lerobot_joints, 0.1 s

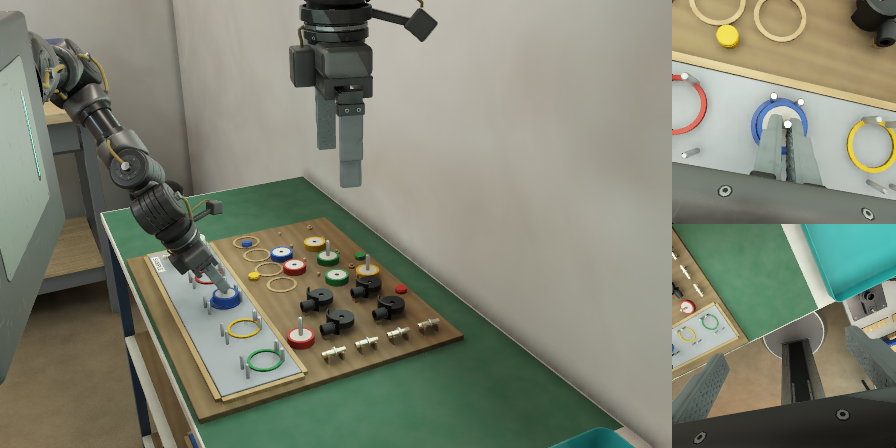R joints 151 -4 -135 103 -29 50 -160, 454 -31 1309, 0 0 -100, 0 -100 0, 110. L joints -4 82 -53 124 -4 -48 -79, 326 479 884, 48 12 -87, 25 -97 0, 6. Torso joints 872. Base. Camera 317 -689 1539, 18 89 -42, 98 -21 -1
{"right_j1.pos": 150.7, "right_j2.pos": -3.5, "right_j3.pos": -134.7, "right_j4.pos": 103.0, "right_j5.pos": -28.6, "right_j6.pos": 49.6, "right_j7.pos": -160.1, "right_grip.pos": 100, "left_j1.pos": -4.0, "left_j2.pos": 81.5, "left_j3.pos": -53.3, "left_j4.pos": 123.6, "left_j5.pos": -4.5, "left_j6.pos": -47.5, "left_j7.pos": -79.4, "left_grip.pos": 6, "t1.pos": 872.2, "forward.pos": 0.0, "left.pos": 0.0, "turn_left.pos": 0.0}

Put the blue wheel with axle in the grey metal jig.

{"right_j1.pos": 150.5, "right_j2.pos": -3.7, "right_j3.pos": -134.8, "right_j4.pos": 102.6, "right_j5.pos": -28.6, "right_j6.pos": 49.8, "right_j7.pos": -160.3, "right_grip.pos": 100, "left_j1.pos": -7.0, "left_j2.pos": 80.4, "left_j3.pos": -54.4, "left_j4.pos": 123.2, "left_j5.pos": 5.4, "left_j6.pos": -48.2, "left_j7.pos": -87.0, "left_grip.pos": 0, "t1.pos": 871.8, "forward.pos": 0.1, "left.pos": 0.0, "turn_left.pos": 0.0}
